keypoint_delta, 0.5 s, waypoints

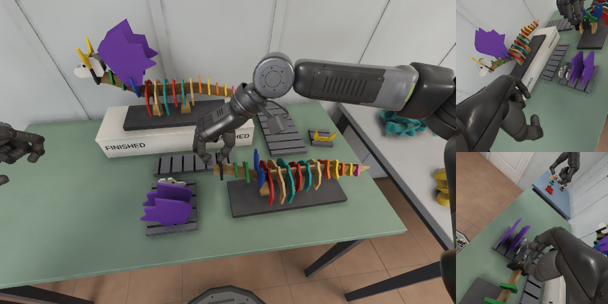R -29 377 312, -5 100 -1, -99 -5 -15, 11, tips 15 35 124, 23 61 125, 6 60 126, -10 40 66, -21 39 59. L -372 313 223, 0 100 0, -45 0 -89, 22, tips 17 -21 106, 17 -72 108, 6 -44 74, -10 -40 66, -21 -39 59. Base. Head -8 47. Camera 1399, 0 75 66, 100 0 0

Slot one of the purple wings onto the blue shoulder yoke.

R489483494489501511485498493t499499501i499500500m500500500r500500500l500500499 L500500501498500496502500504t500500500i500500500m500500500r500500499l500500499 B500500500 E500500
